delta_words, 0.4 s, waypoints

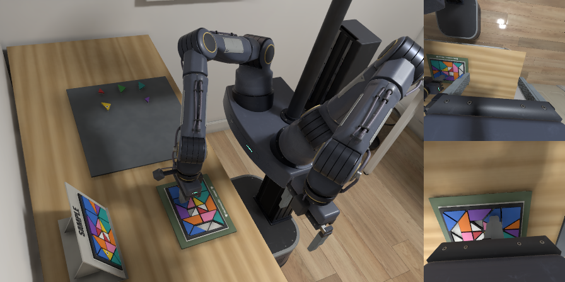R 71 968 681, 1 100 0, -43 0 90, 0. L 323 728 472, 0 100 0, 43 0 -90, 110. Base. Camera 1000, 12 71 69, 99 -16 0

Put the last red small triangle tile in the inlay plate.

R up 9 away 1 L right 0 B500500500
